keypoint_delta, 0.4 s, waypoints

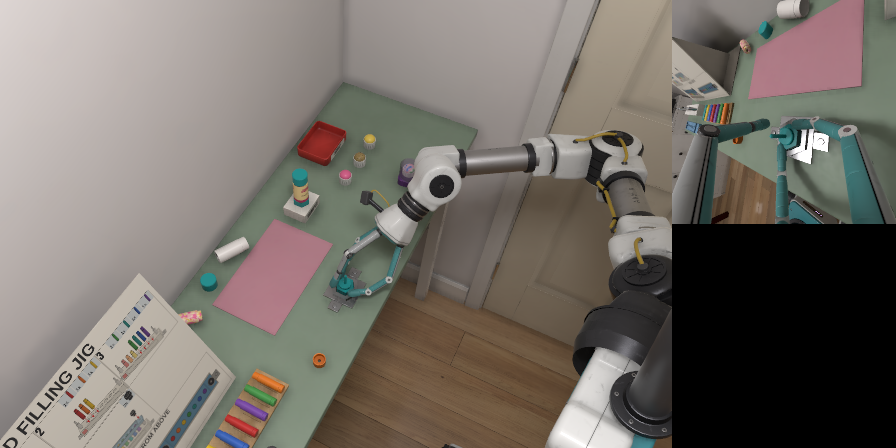R 21 1134 682, -61 69 -39, 59 72 36, 38, tips 0 -31 200, 21 8 198, -21 8 198. Base. Camera 1161, 0 81 59, 100 0 0

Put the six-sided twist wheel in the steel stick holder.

R500502500494493495506508503i507504500m493504500 B500500500
